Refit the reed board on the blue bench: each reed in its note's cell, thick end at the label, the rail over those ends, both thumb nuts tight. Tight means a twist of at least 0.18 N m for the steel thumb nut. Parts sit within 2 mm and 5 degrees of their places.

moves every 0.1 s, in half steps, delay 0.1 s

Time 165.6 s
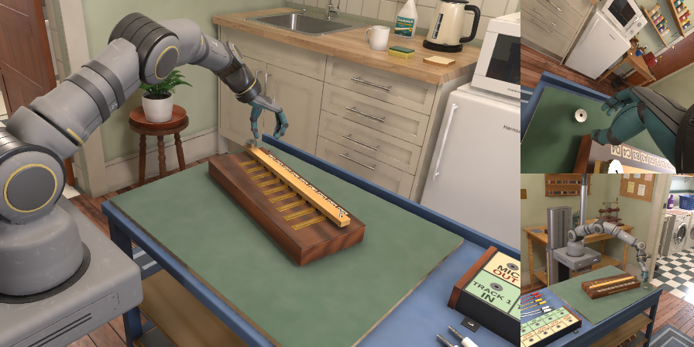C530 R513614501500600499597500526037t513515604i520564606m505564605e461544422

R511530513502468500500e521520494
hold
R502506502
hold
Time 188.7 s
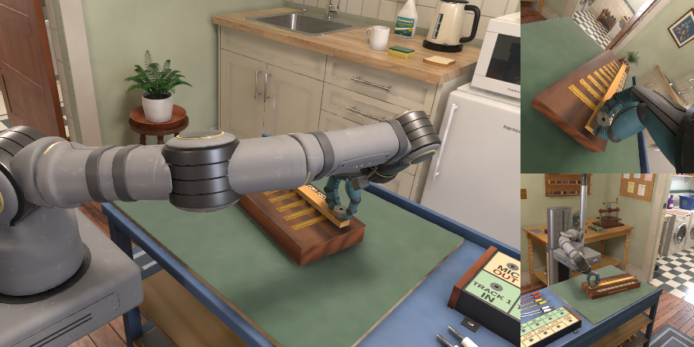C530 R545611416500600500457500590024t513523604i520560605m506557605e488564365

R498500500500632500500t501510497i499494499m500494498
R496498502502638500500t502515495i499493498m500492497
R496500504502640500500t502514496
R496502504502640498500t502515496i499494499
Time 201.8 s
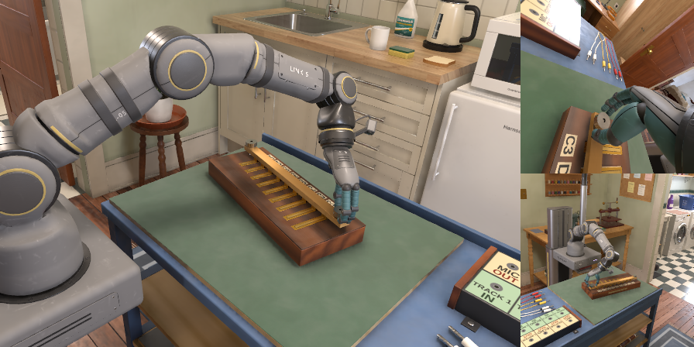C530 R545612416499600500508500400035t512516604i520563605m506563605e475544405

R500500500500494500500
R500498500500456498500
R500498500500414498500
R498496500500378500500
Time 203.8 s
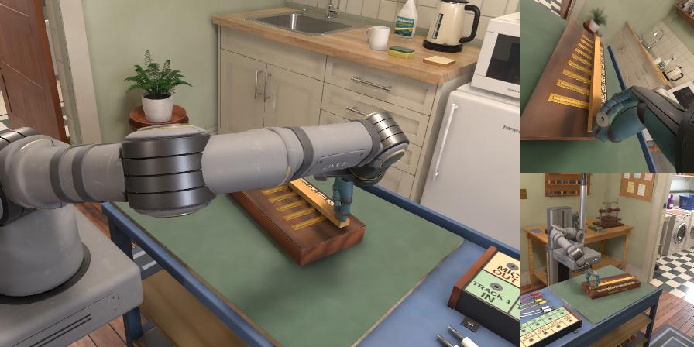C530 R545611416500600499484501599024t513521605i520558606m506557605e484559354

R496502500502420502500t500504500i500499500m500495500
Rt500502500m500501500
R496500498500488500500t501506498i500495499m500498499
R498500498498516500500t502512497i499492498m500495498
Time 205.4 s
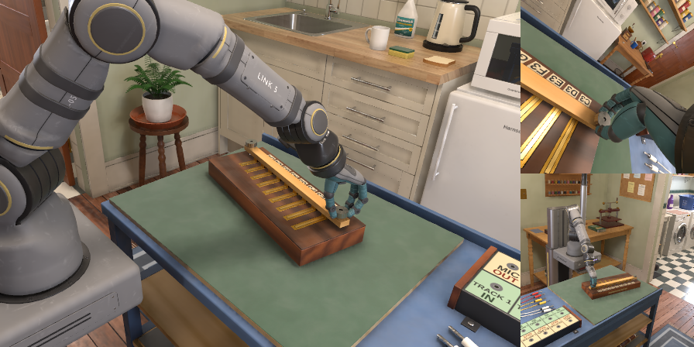C530 R544612416498600500597502524018t510524604i520555606m505554605e464522375

R502498500498638498500
R502498500496640498500
R502498500496642498500
R502500500496642500500
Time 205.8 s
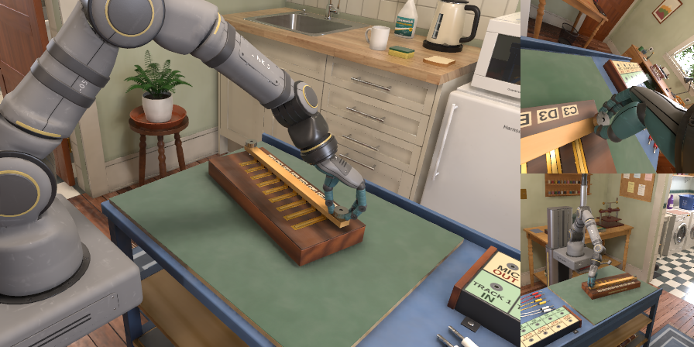C530 R545612416499600501582501443019t511523604i520554606m505553605e463525396

R502500500496642500500t506517495
R502500500498636500500t505514496i499493498m500495498e567604547
R502500500498604500500t502506499i500498499m500498499
R502500500498564502500t500499500i500501500m500501500
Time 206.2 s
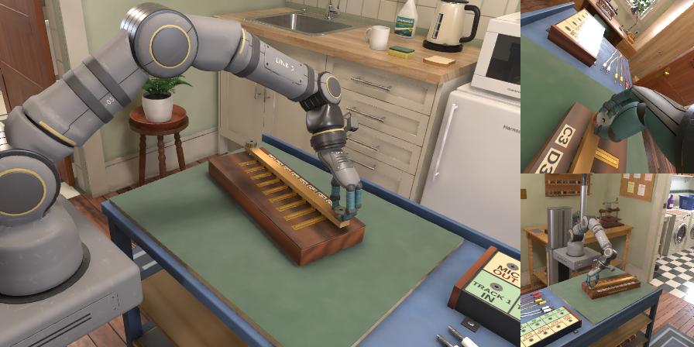C530 R545612416500600500527500404019t511523604i520554606m505554605e470536404

R500500498500530502500i500501500m500501500
Rt501498500i500502500m500501500
Rt502498500i500503500m500502500
Rt502495500i500506500m500505500
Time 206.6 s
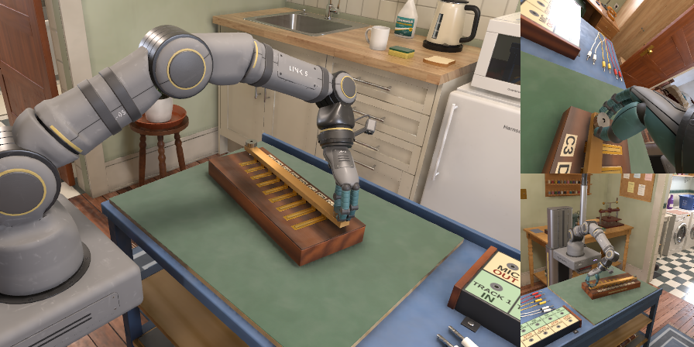C530 R545612416500600500508500400023t510520605i520556606m505556605e474543405

Rt502493500i500507500m500507500
Rt501496500i500505500m500505500
R500500500t501499500
R500500500500490500500
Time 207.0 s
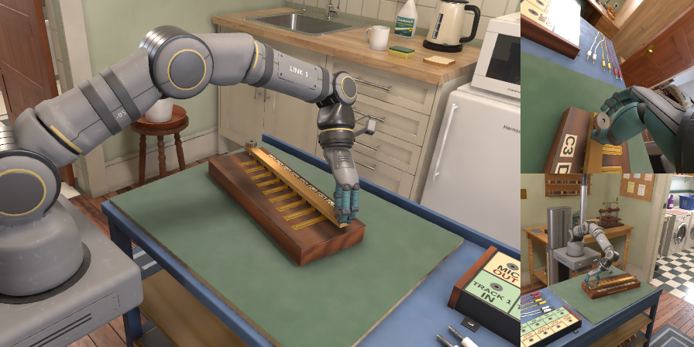C530 R545612416499600500508500400035t512515605i520563606m505562605e474543405

R500498500500452500500
R500496500500408500500i499499500
R500496500500376500500
R498496500500364500500
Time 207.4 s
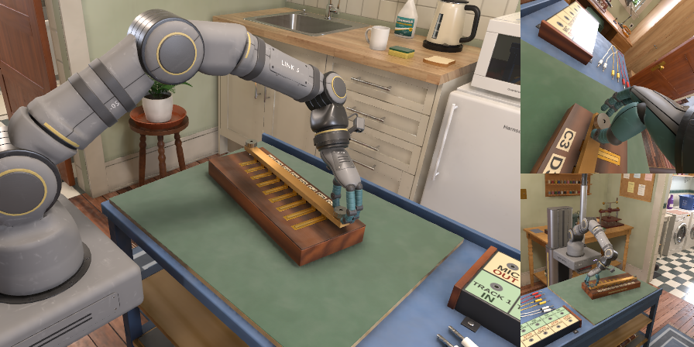C530 R545612416499600500545500411035t513516605i520563606m505563605e468534402

R498498500500360500500
R498500500502360500500
R496500502502358500500e470452420
R496502500502362500500
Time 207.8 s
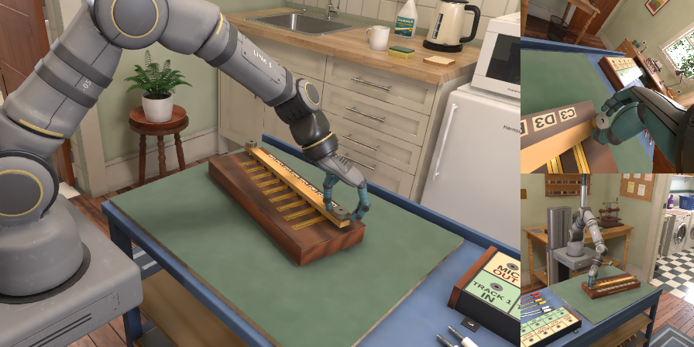C530 R545612416499600500595501470035t513516605i520562606m505563605e460522392

R498502500502370500500
R502502500502380500500
R504500500502384498500
R506496501504380498500e563592308
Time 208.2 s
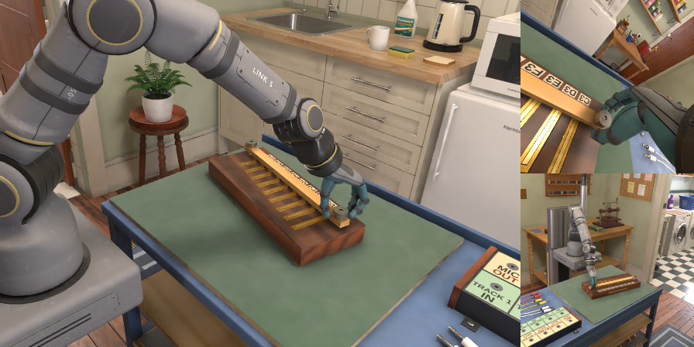C530 R544613416498600498595503532035t513516605i520562606m505563605e462521379

R506488499506372499500
R508484497508366499500
R509484493508362501500
R507492495506360501500
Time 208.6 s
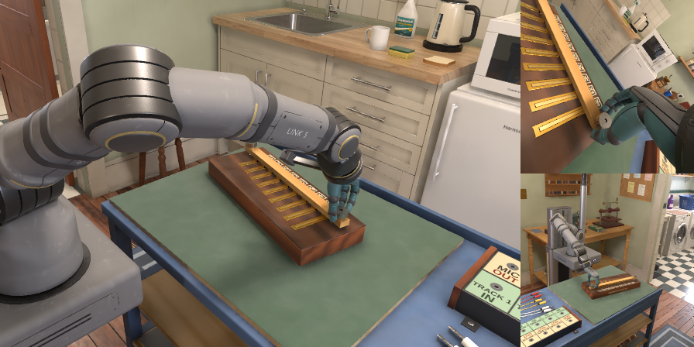C530 R544612417500600498550502587035t513516605i520562606m505563605e473538351

R502498496504360502500
R500502498502358502500
R498502500502378502500t500505500i500494500m500495500
R498502502502420502500t500511500
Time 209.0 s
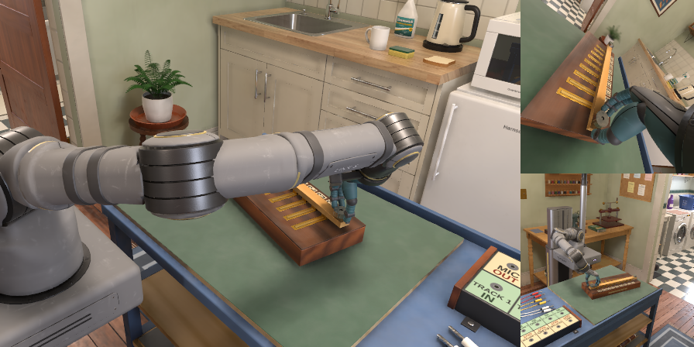C530 R545611416500600499474501597034t513516605i520562606m505562605e484559354

Rt500505500i500494500m500495500
R498500500500488500500t500505500i500499500m500494500
Rt500500499i500497499m500499499
Rt501508498i500494498m500497498
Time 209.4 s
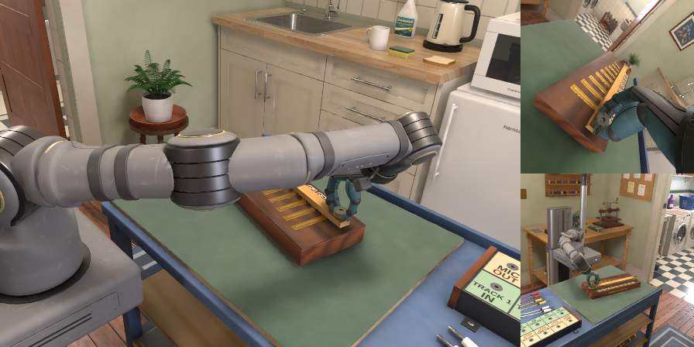C530 R545612416499600500450499587022t513522604i520557606m505557605e488564366

Rt501515495i499491497m500494497
Rt502517495i499491498m500492497
hold
R500502500
R500504500500520500500m500492497
R502504500498564500500t501516495i499491497e474478419
R502502500498606500500t502518494i498490497m500491497
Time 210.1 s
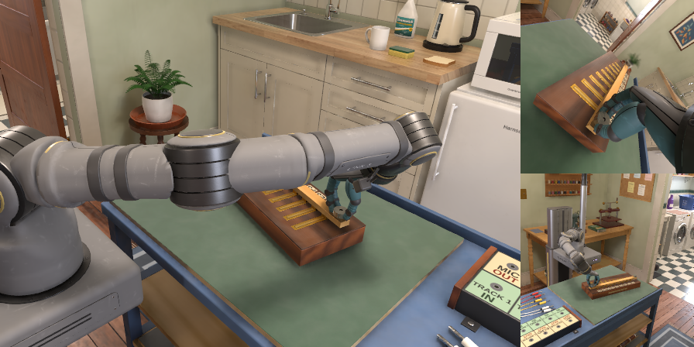C530 R545612416500600500452500588019t513525604i520555605m505557605e488564365

R500502500500636500500t502520493i498489497m499490497
R500502500502648500500t502522492i498488496m499489496
R500504502502654500500
R500506502500648500500m500491496
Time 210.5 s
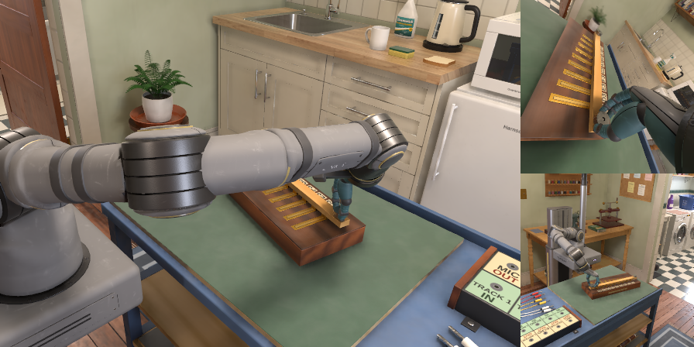C530 R545612416500600499515501599019t514525604i521555605m505556605e480553348

R498506500500636498500
R500506500500622498500
R500504498502614498500
R502502498502608498500e446442663
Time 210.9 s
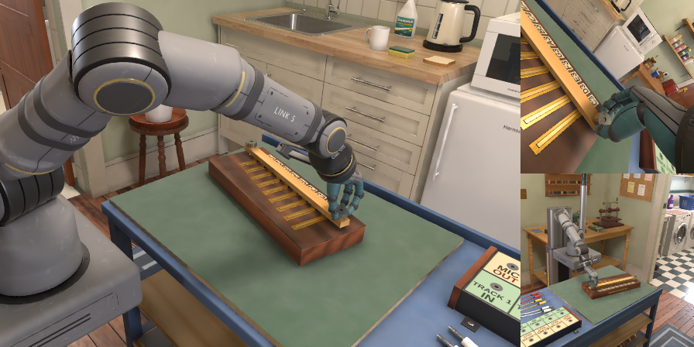C530 R544612417499600499585502553018t511525604i521554605m505556604e466524369

R502500498500608498500
R504498498500586498500
R504498498498554498500t505522492m500490497
R504500496498524498500
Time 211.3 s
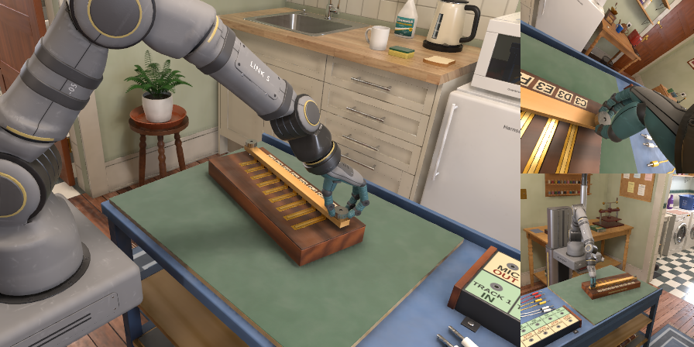C530 R544612417499600501600501500018t511525604i521554605m505556604e460520387

hold
hold
hold
R502502498498534502500t504525490i497489497
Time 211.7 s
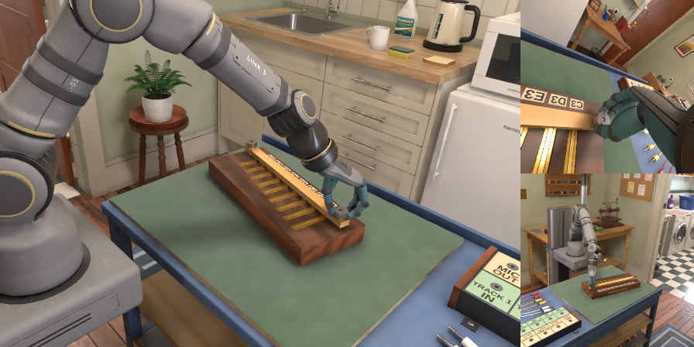C530 R544612416500600501600500494018t513524604i521554605m505555604e460520388

R502502498498570502500t505526489i497488496m500490496
R502502498498598502500
R502502498498604500500
R502502498498576500500
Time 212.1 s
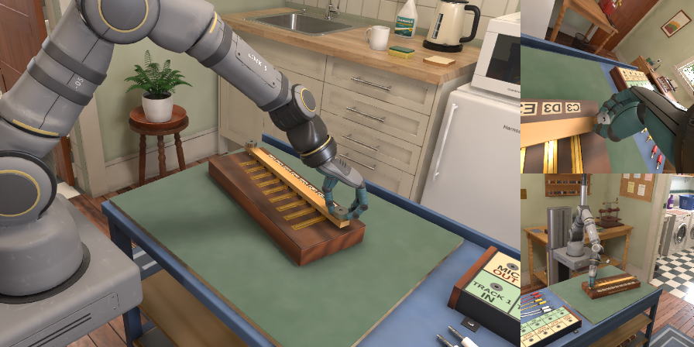C530 R544612416499600501591501459018t514524604i520554605m505555604e461524395

R502502498498544500500
hold
hold
hold
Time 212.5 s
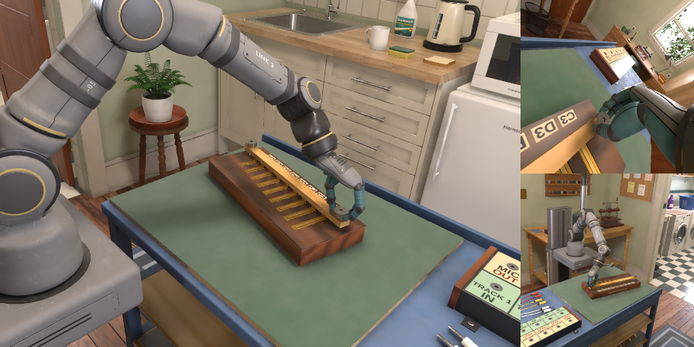C530 R544612417500600501577501437018t513524604i520554605m505555604e462526398

hold
R502502498498534500500e519520510
R502502496498570500500
R502502496498600502500t503527489
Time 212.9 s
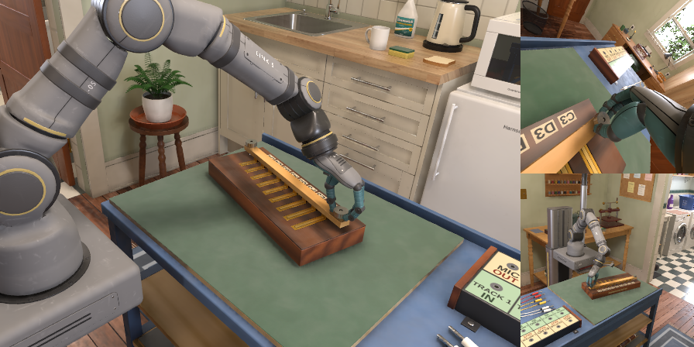C530 R544612417500600500572500430018t513524604i520554605m505555604e465528400

R502502498500604502500
R500502498500576502500
hold
R498502496498516502500
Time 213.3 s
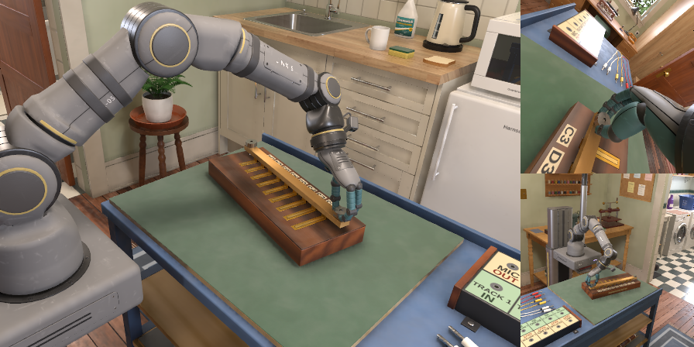C530 R545612417500600501532500405018t510524604i520554605m505556604e470537404

Rt508526489
hold
hold
R498502496500520502500
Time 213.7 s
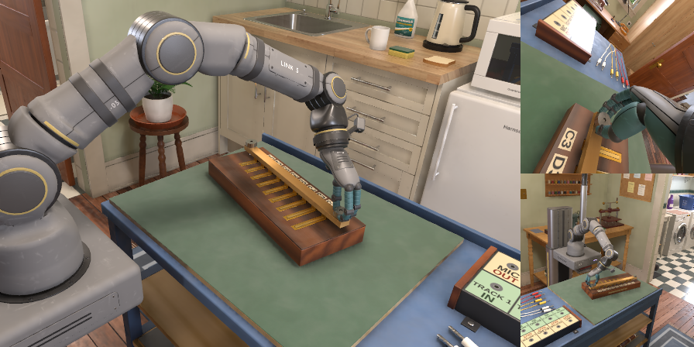C530 R545612417500600500525500403018t510524604i521554605m505556604e471538405

R498502496500540502500
R498502496500556502500t509526489
R498502496500558502500
R498502496500544502500
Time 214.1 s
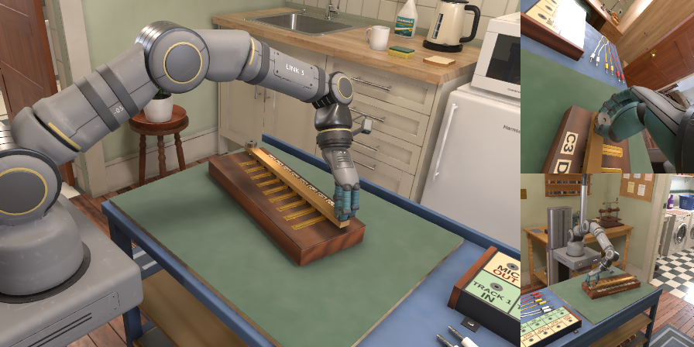C530 R545612417500600500509500400018t510524604i521554605m505556604e473543406

hold
hold
hold
Rt510527488i497488496
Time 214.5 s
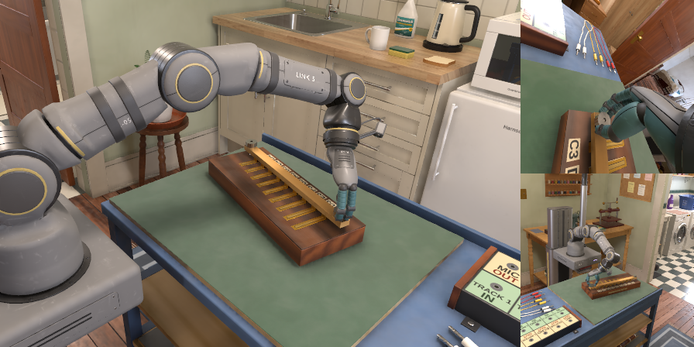C530 R545612417500600500490500400018t511524604i521554605m505556604e477549407

hold
Rt505514496i498494498m500494498
Rt499500500i501500500m500499500
Rt500499500i500501500m500501500
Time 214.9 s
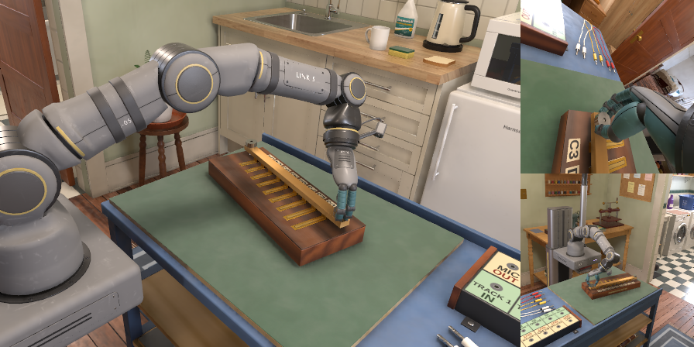C530 R545612417500600500490500400018t511524604i520554605m505556605e477549407

Rt500499500i500502500m500502500
R498502500t501500500i500503500m500503500
Rt501499500i500503500m500503500
Rt502492499i500507500m500508500
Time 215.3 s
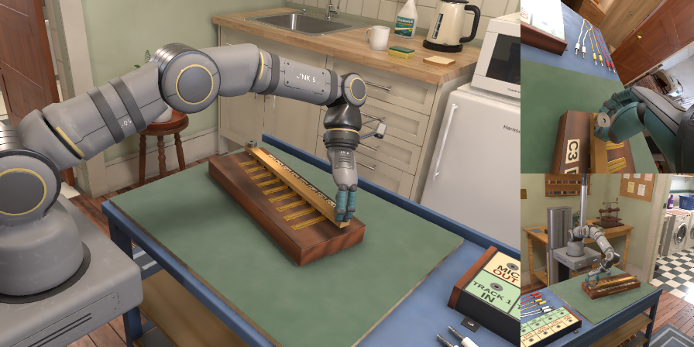C530 R545612416500600500490500401024t510521604i521556605m505558605e477550407

Rt503491499m500506500
Rt502494500i499505500m500503500
Rt501499500
Rt500501501
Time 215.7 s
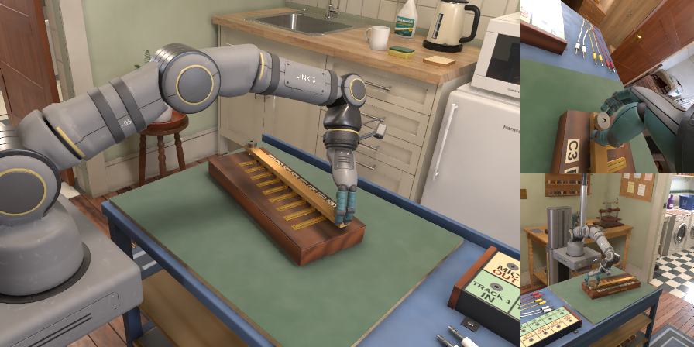C530 R545612416499600500490500401038t512513604i520563605m505564605e477550407

hold
hold
R502496500500460500500m500501500
R502492502500418498500
R500492502500384498500
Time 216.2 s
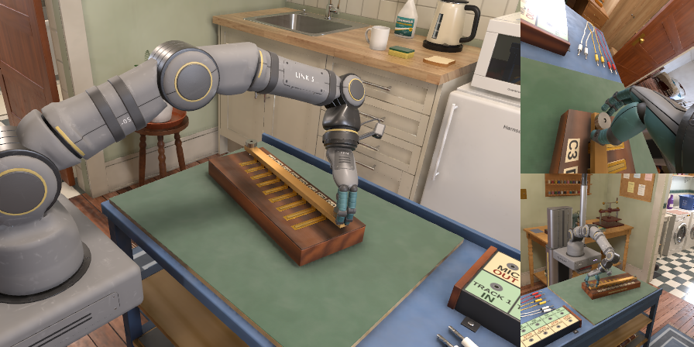C530 R545612416500600500507500400037t512514605i520563605m505564605e474544407

R496494502500372498500e432386457
R496498500500368500500
R498500500500368500500
R498500500500368500500
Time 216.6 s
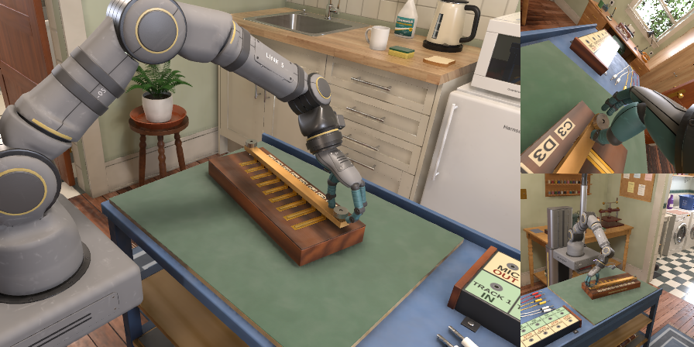C530 R545611416500600500572500430037t512514605i520563605m505565605e464527399

R498500502500368500500
R498500502500368502500
R498502502500370502500
R500502500502378500500
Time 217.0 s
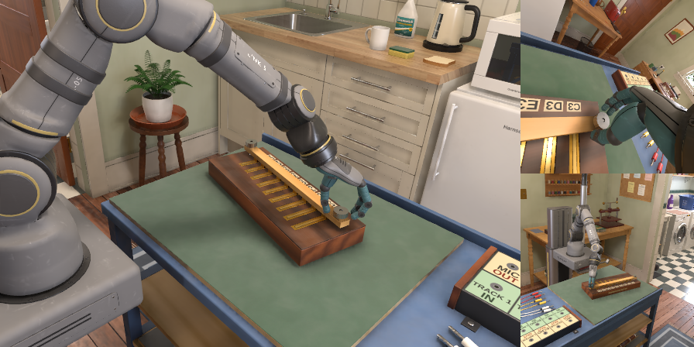C530 R544612417499600499600501498037t512514605i520563605m505565605e460520388

R502500498502386498500
R504494498504410496500t500506500i500495501m500495501
R506490499504444496500t500512500i500490501m500490501
Ri500489500m500489500
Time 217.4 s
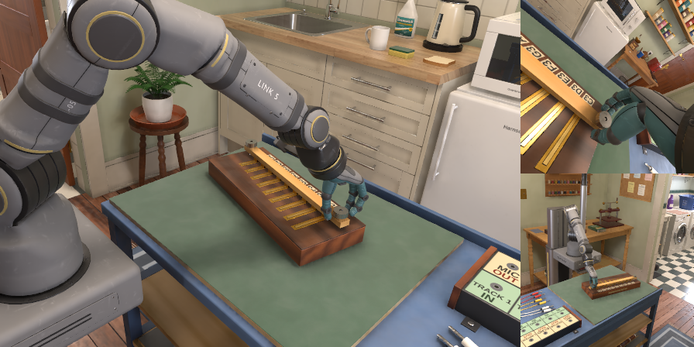C530 R544612416500600499586500550028t512519605i520559606m505560606e465524368

Rt501509499i500496499m500496499
Rt502518494i499492497m500493497
Rt503528488i498488495m500489494
R502500500t503528488i498486495m500488495
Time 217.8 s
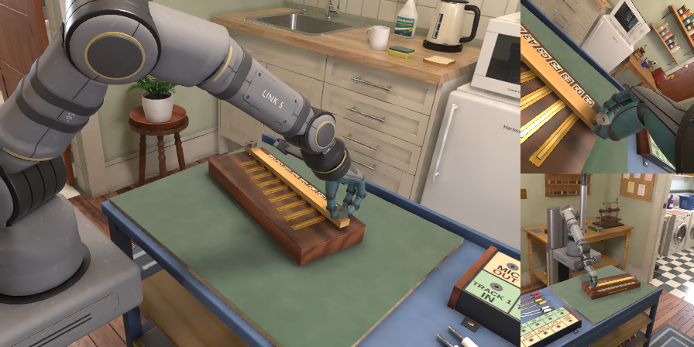C530 R544612416501600500585500553019t513524605i520556605m505555605e466525366

R502502502t503528488i498485495m499487495
R502506502500518502500e497492524
R500508502500548502500t504528488
R500506502500580502500m500489495
R502504502500604502500t505526489i497486496e461476639
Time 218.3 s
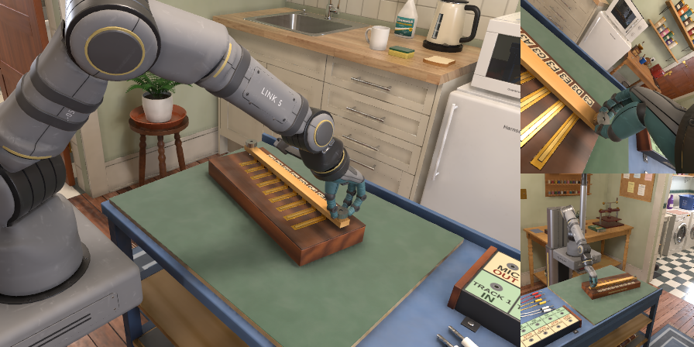C530 R544612416500600500589500546017t511525604i521555605m504554605e465523369

R504500500500612500500
R504500498500590498500t511524491i497488496
Rt513524491i498489496
Rt514523492i498490497m500488496
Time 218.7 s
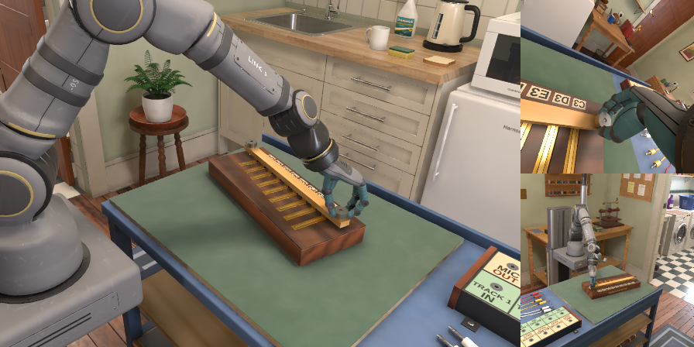C530 R544612417499600500599501489017t505526603i520553605m505556605e459521390

Rt515522492i498491497
Rm499489496
R502502496500504500500t516521493i498492497
Rt515520493
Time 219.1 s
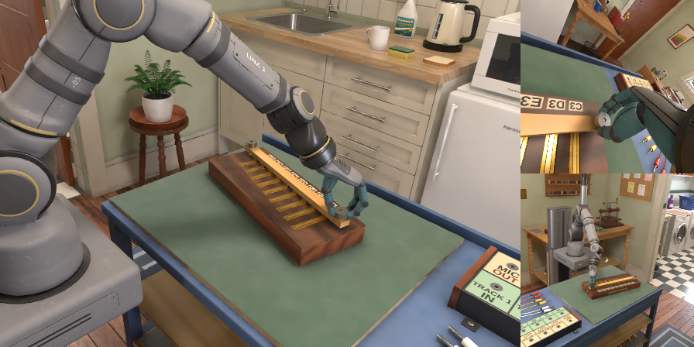C530 R544612417500600500599500484018t506525604i520553605m506556605e459521391

Rm499489496
Rt506522491i498492497m499489496
Rt503513496i499495499m500494498
Rt500501500i500499500m500499500
Rt500499500i500501500m500501500
Rt500499500i500502500m500501500
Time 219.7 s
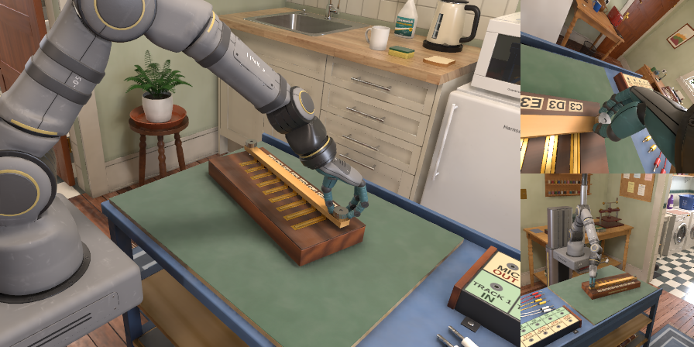C530 R544612417500600500599500483020t514523605i521554605m505557605e459521391

Rt500499500i500502500m500502500
Rt500498500i500502500m500503500
Rt499491500i500508500m500508500
Rt498490499i500510500m500506500
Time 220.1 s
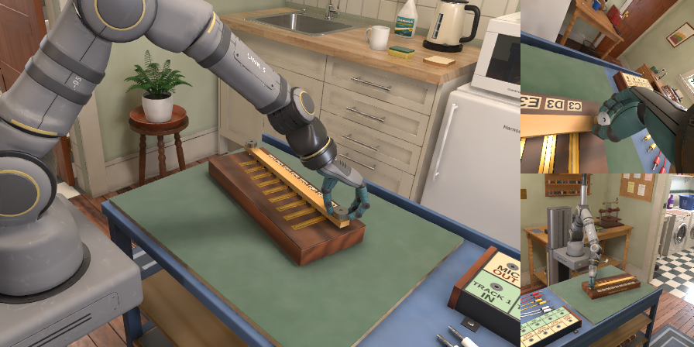C530 R545612416500600500598500483025t515521605i521556605m505559605e459521391

Rt498494500i499507500m500503500
hold
Rt500501500i499500500
Rt500501500
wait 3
R500498500500470500500
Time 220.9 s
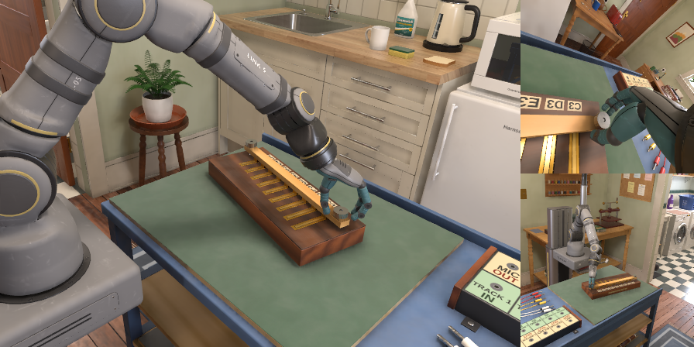C530 R545612416500600500598500483038t513514604i520564605m505564605e459521391

R500496500500440502500
R500496498500416502500
R502496498500414500500t500503500i500498500m500497500
R502494498500438498500t500508500i500492500m500492500
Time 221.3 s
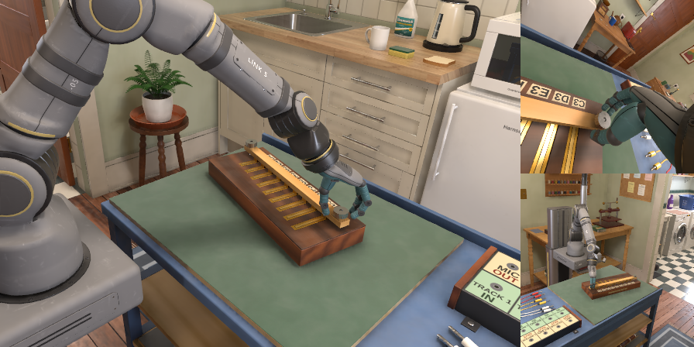C530 R544612417499600500599501514038t513514604i520564605m505564605e461520381

Rt500512500i500489500m500489500
Rt500503500i500499500m500499500
R502500502502496500500t501513497i499495499m500494498
Rt502522492i499490497m500490496
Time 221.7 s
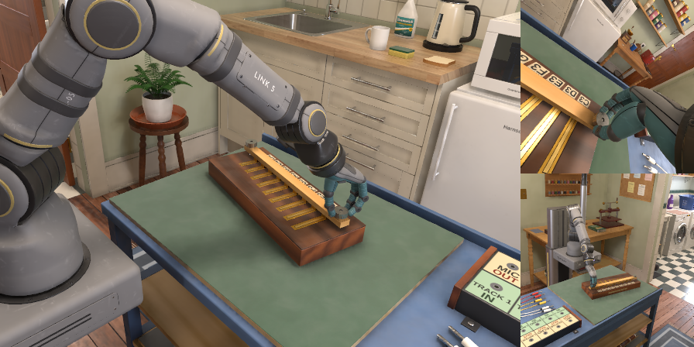C530 R544611416500600499594500534023t513522605i520558605m505557605e463521376

Rt503529488i499486496m500486494
R502502500500500500500
R502504502500504500500t503529488i498486496m499487495
R500506502498528500500
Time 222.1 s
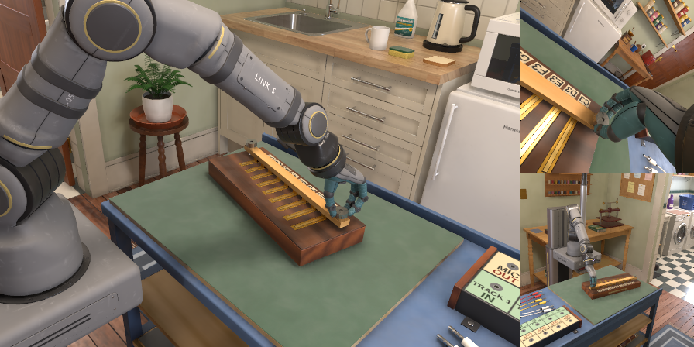C530 R544612416500600500594500534018t513524604i520555605m506555604e463521375

R500506502500558502500
R500504502500580500500e476496596
R502504500500586500500t506527489i498487496
R502502498498566498500
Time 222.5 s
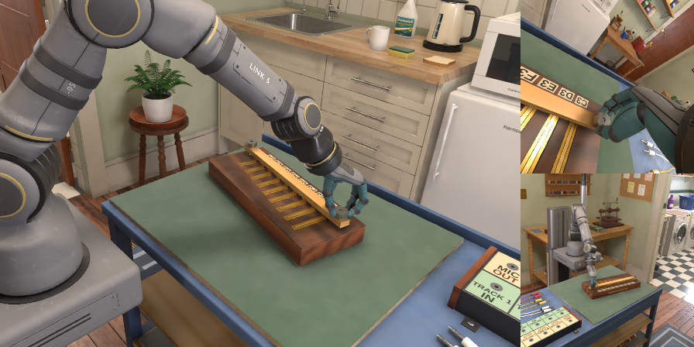C530 R544612417499600500599501512017t508525604i520554605m505555605e460520385

Rt511525490i498490497
Rt514524491i498491497m500487495
Rt515523492i498492497m500488495
Rt516522492i498493497
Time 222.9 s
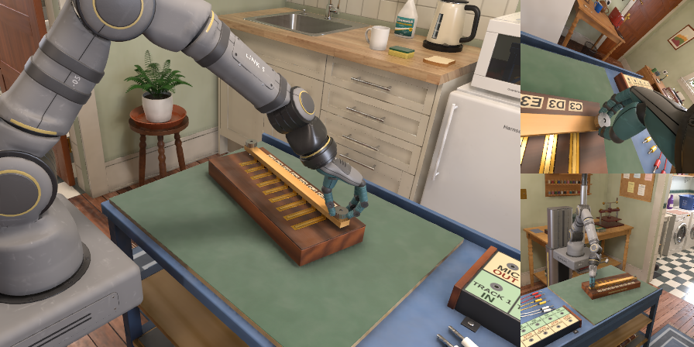C530 R544612417500600500599500484017t505525603i520553605m506555605e459521392

Rt516521493i498493498
R502504498500516500500t516520493i498494498m499489496
R502504498500540500500i498493498
R502504500500550500500t515521492
